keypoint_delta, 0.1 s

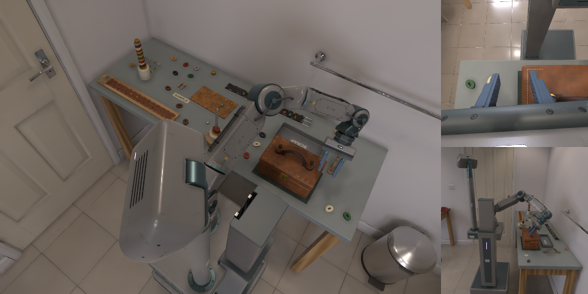R 432 926 536, -30 78 -55, -87 1 49, 45. Base. Camera 1118, 3 82 57, 100 -3 0

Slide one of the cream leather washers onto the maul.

R535540477492500501496501508 B500500500
